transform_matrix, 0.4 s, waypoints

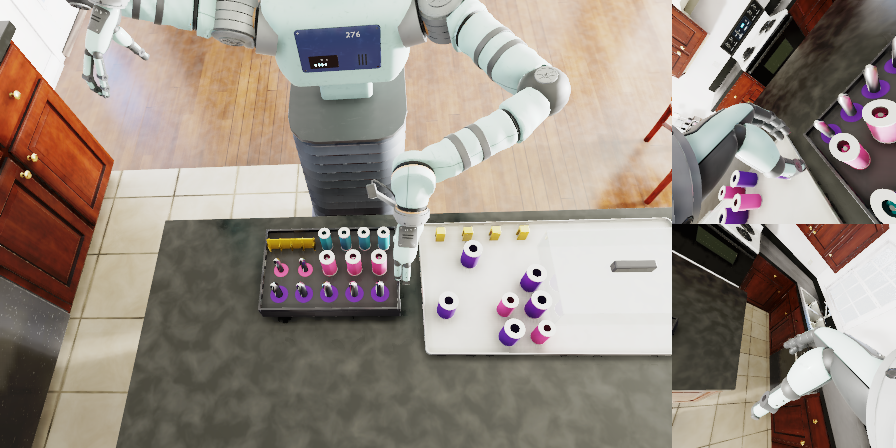R 327 -357 466, 0 0 -100, 83 -56 0, 81, tips 13 -10 103, 18 89 104, 3 90 105. L 562 121 141, 0 -1 -100, -100 8 0, 41, tips 12 -12 104, 18 -66 105, 4 -66 105. Base. Camera 952 82 1046, -47 -9 -88, -2 100 -10
right matrix: 0.564 0.826 0.000 0.327 0.826 -0.564 0.004 -0.357 0.003 -0.002 -1.000 0.466; gripper: 0.081; thumb: 0.013 -0.010 0.103; index: 0.018 0.089 0.104; middle: 0.003 0.090 0.105
left matrix: -0.076 -0.997 -0.002 0.562 -0.997 0.076 -0.006 0.121 0.006 0.001 -1.000 0.141; gripper: 0.041; thumb: 0.012 -0.012 0.104; index: 0.018 -0.066 0.105; middle: 0.004 -0.066 0.105
base: 0.000 0.000 0.000

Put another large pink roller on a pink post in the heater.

right matrix: 0.564 0.826 0.000 0.327 0.826 -0.564 0.003 -0.357 0.002 -0.002 -1.000 0.466
left matrix: 0.407 -0.913 0.000 0.595 -0.913 -0.407 -0.004 0.262 0.004 0.001 -1.000 0.140; index: 0.018 -0.065 0.105
